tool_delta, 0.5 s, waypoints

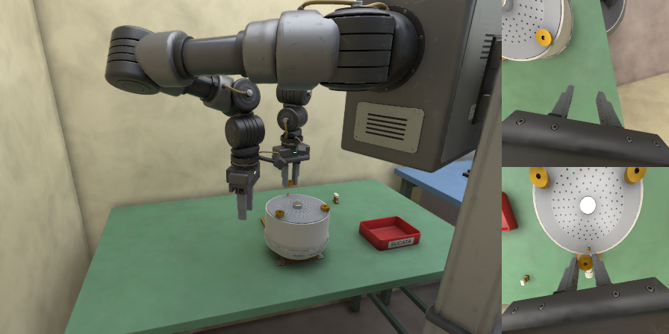R 125 388 906, 0 100 0, -91 0 -42, 25. L -15 378 696, 0 100 0, -29 0 -96, 42. Base. Camera 596, 0 35 94, 100 0 0

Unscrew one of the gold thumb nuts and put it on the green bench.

R441421542500500541475 L563421517500500530500 B500500500
